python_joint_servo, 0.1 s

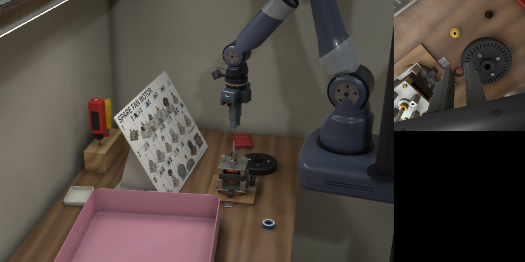R joints 5 29 112 0 39 6, 400 -31 159, 0 0 -100, -19 -98 0, 16. Torso joints 572. Base. Camera -75 1651 912, 31 -86 -41, -94 -34 0
arm.servo_j([0.089, 0.503, 1.947, -0.005, 0.687, 0.101])
arm.gripper.move(0.016)
torso.move(0.572)
base.move(0.000, 0.000, 0.000)

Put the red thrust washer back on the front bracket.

arm.servo_j([-0.037, 0.450, 1.975, 0.004, 0.721, 0.386])
arm.gripper.move(0.014)
